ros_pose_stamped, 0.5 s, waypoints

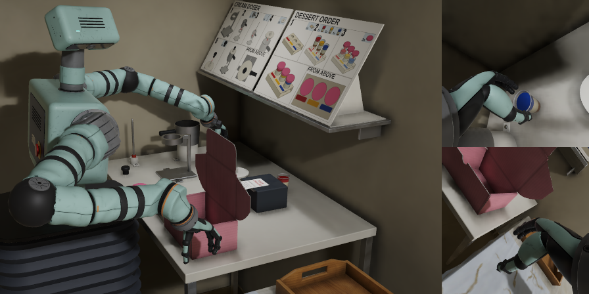R 223 -410 88, -1 0 -100, 97 23 -1, 64, tips 12 1 105, 18 77 105, 3 77 105. L 646 336 65, 0 0 -100, -87 -50 0, 52, tips 13 -7 105, 18 -73 106, 4 -71 105. Base. Camera -258 -1478 765, 42 84 -33, 89 -45 1
right_pose: {position: {x: 0.2233, y: -0.4096, z: 0.0882}, orientation: {x: -0.621, y: -0.784, z: 0.002, w: 0.002}}
right_gripper: {position: 0.0640}
right_thumb: {thumb_x: 0.0125, thumb_y: 0.0007, thumb_z: 0.1045}
right_index: {index_x: 0.0180, index_y: 0.0771, index_z: 0.1054}
right_middle: {middle_x: 0.0035, middle_y: 0.0774, middle_z: 0.1050}
left_pose: {position: {x: 0.6464, y: 0.3364, z: 0.0655}, orientation: {x: 0.865, y: -0.502, z: 0.000, w: 0.003}}
left_gripper: {position: 0.0524}
left_thumb: {thumb_x: 0.0125, thumb_y: -0.0067, thumb_z: 0.1046}
left_index: {index_x: 0.0177, index_y: -0.0726, index_z: 0.1057}
left_middle: {middle_x: 0.0035, middle_y: -0.0708, middle_z: 0.1054}
base: {forward: 0.0000, left: 0.0000, turn_left: 0.000}

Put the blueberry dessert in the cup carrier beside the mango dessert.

right_pose: {position: {x: 0.2231, y: -0.4096, z: 0.0882}, orientation: {x: -0.621, y: -0.784, z: 0.001, w: 0.001}}
right_gripper: {position: 0.0636}
right_thumb: {thumb_x: 0.0125, thumb_y: 0.0015, thumb_z: 0.1045}
right_index: {index_x: 0.0180, index_y: 0.0773, index_z: 0.1054}
right_middle: {middle_x: 0.0034, middle_y: 0.0772, middle_z: 0.1050}
left_pose: {position: {x: 0.6465, y: 0.3364, z: 0.0461}, orientation: {x: 0.865, y: -0.502, z: 0.001, w: 0.002}}
left_gripper: {position: 0.0377}
left_thumb: {thumb_x: 0.0126, thumb_y: -0.0141, thumb_z: 0.1046}
left_index: {index_x: 0.0177, index_y: -0.0658, index_z: 0.1057}
left_middle: {middle_x: 0.0036, middle_y: -0.0611, middle_z: 0.1054}
